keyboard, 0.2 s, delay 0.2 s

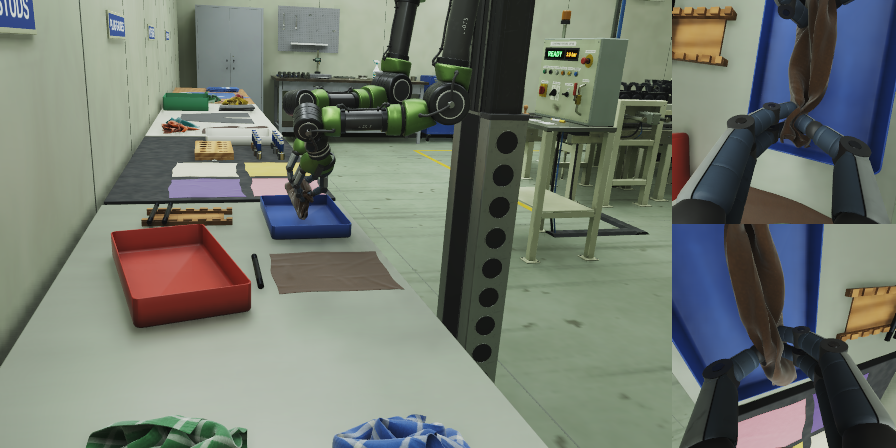R -104 385 1684, -32 95 -7, -92 -32 -23, 0, tips 0 -13 143, 12 -1 143, -12 -2 146. L -80 387 1566, -37 85 38, 92 28 28, 0, tips 0 17 143, 12 5 144, -12 6 144. Base. Camera 1316, 1 29 96, 100 -4 0

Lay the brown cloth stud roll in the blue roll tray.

R> a13 f5 w4 l2 L> a12 f4 w4 l1
